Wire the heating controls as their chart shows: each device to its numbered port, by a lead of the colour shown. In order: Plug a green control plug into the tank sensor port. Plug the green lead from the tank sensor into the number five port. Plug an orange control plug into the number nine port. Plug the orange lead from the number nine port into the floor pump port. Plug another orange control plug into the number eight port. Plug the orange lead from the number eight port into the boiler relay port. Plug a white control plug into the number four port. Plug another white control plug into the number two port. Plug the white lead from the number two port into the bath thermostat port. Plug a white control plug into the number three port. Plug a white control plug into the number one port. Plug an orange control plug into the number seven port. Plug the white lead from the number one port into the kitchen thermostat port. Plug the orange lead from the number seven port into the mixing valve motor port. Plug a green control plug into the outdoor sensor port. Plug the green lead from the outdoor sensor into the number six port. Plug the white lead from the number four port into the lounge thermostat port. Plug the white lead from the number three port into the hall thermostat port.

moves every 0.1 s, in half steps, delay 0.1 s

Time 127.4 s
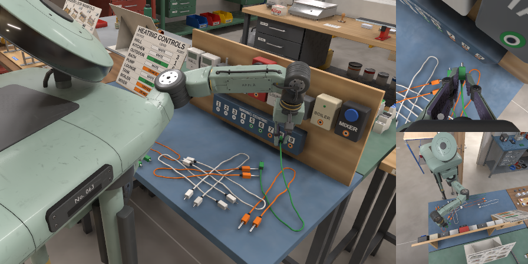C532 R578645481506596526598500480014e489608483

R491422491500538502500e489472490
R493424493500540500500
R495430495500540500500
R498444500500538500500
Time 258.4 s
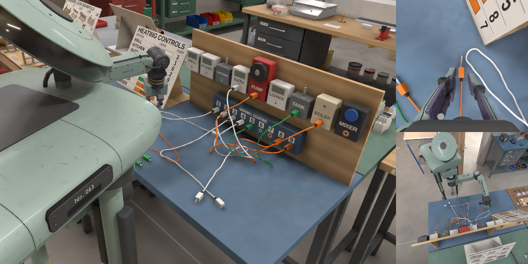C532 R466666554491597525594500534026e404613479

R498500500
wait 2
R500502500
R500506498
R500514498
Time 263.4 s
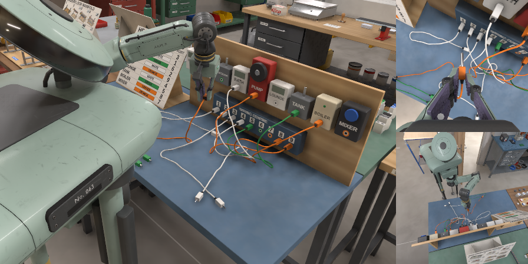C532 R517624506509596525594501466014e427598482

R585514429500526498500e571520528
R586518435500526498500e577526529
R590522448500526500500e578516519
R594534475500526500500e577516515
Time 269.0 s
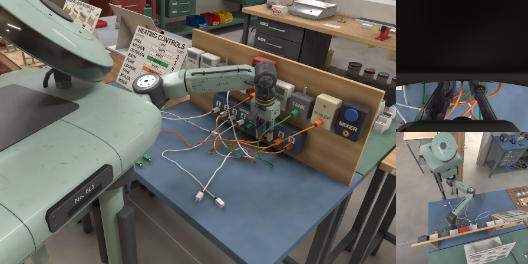C532 R570657502519597518570500428026e471617493

R470438472e479464493
R458418466e471452488
R452412465e467456487
R447410474500506502500e465460487
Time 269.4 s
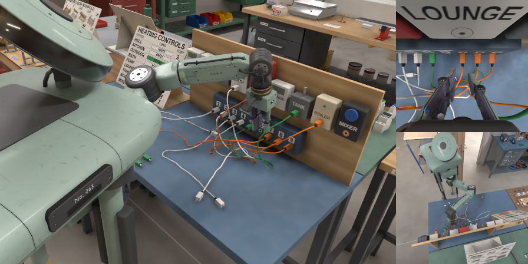C532 R563643496519596518570500428026e466611492

R444416484497514504500e465466489
R439438500497526506500
R437466517495534505500
R431488533495538505500
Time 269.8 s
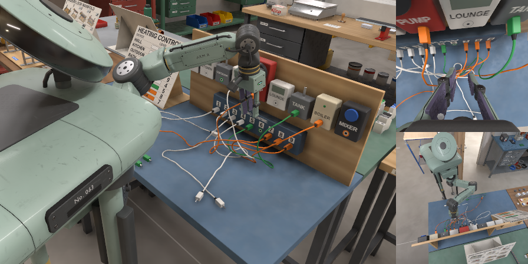C532 R551628494519597515560501420026e458604490

R428500538495538507500e448524511
R427506542497538508500e448524509
R430508541497538508500e453520506
R429510543499538508500e448508499
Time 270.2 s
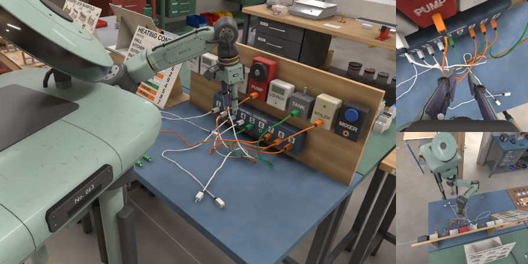C532 R536628502518598507535500406026e447609492

R429508543499538508500e447500493
R429508545499538508500e451500491
R433512547499538508500e457498490
R440520554499540508500e467502493
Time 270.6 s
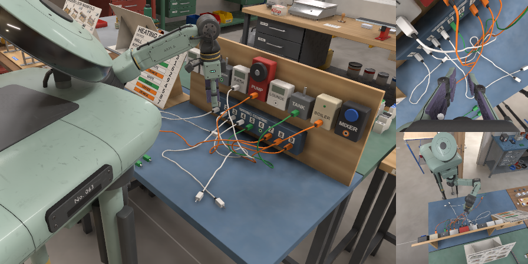C532 R521630511514599501507500400026e436611491

R451528560501538506500e480502497
R465536566501538506500e492502499
R474538567501536506500e505508505
R478540568503536506500e513518510
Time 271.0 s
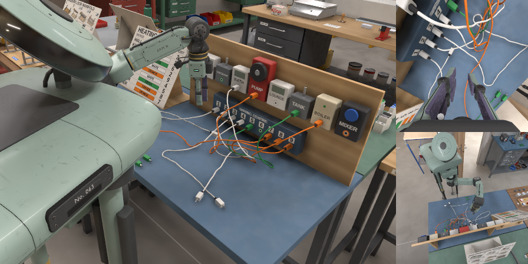C532 R511636525510599497479499402026e430612490

R480544568503538506500e518522513
R482544568505540507500e521516511
R482542568505538507500e520500505
R483546566505538507500e518502504
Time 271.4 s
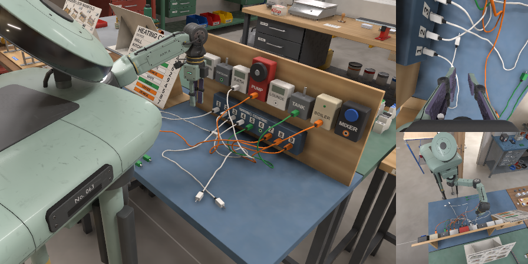C532 R507645539504600497452499412026e434615492

R485550561505536505500e517516508
R492556545506528503500e507526509
R500558528504520503500
R502552512
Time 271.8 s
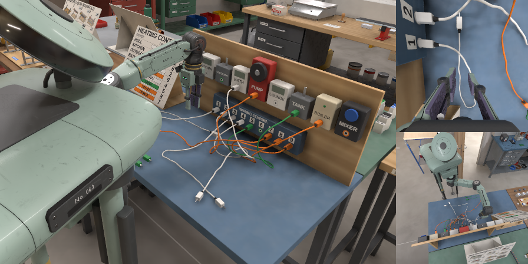C532 R504656551500600499433499426026e437618494

R505544505502504500500
R504534499
R504524499
R502514500
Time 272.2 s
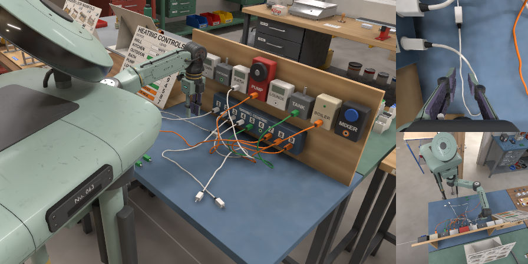C532 R505665551500600500431500428026e437623495

hold
hold
R500500498
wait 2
R502504500
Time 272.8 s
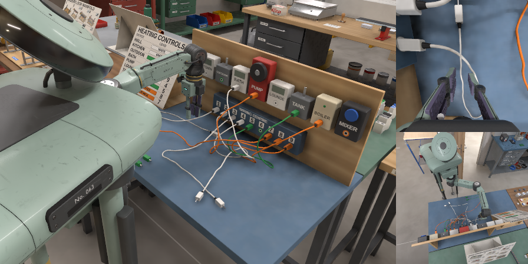C532 R505666551500600500431500428026e436625496

R502510502
R502518502
R502526502e496504499
R502528502e494508499
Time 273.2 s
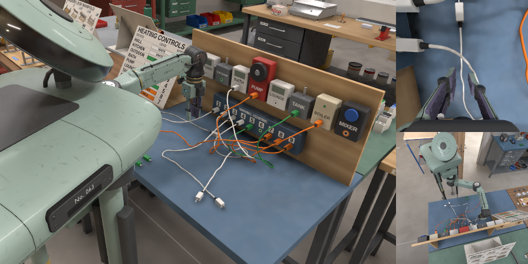C532 R505669552500600500431500428026e437626496

R502524502
R500518500
R500512500
R500506500
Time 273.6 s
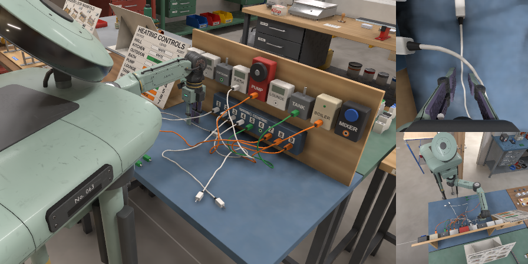C532 R505674552500600500431500428026e436628496

hold
hold
R500500500500500500474
hold
hold
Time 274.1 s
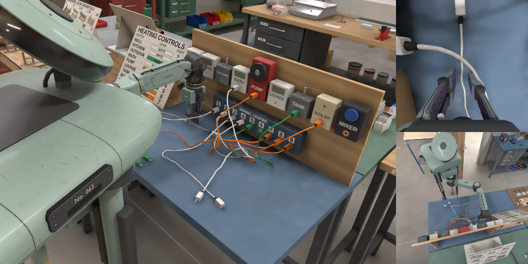C532 R505674552500600500431500428026e436628496

hold
hold
hold
hold
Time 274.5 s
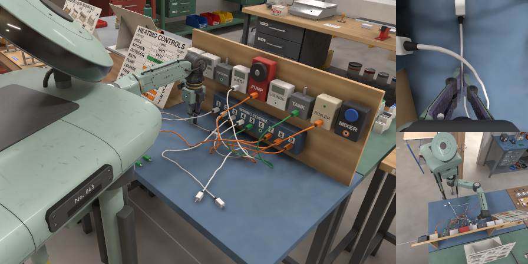C532 R505674552500600500431500428003e436628496

hold
hold
hold
hold
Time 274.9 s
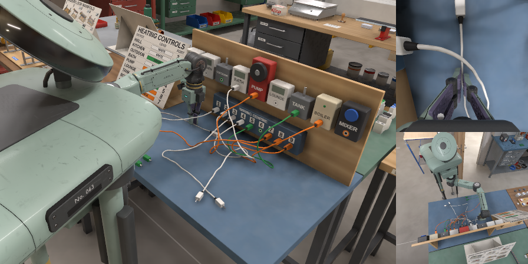C532 R505674552500600500431500428003e436628496

hold
R500496500
R498490502
R491484509
R481482518502500500500
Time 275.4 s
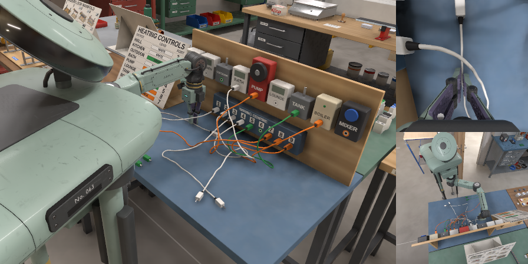C532 R505673552500600500431500428003e436628496

R467488532505500505500
R455494544509500509500
R451500548510498512500e497484495
R451500546512500514500
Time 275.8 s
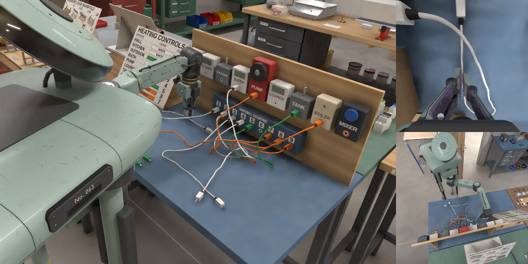C532 R499671558497600503431500428003e436626496

R447498547514500514500
R445498549514500514500
R451500544512500512500
R463504535511500510500
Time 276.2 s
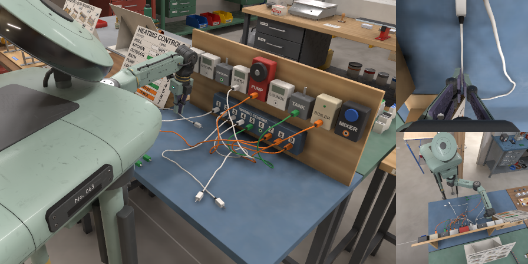C532 R488671568487598512431500428003e435624495

R479510519
R491514507502500502523
R498510502
hold
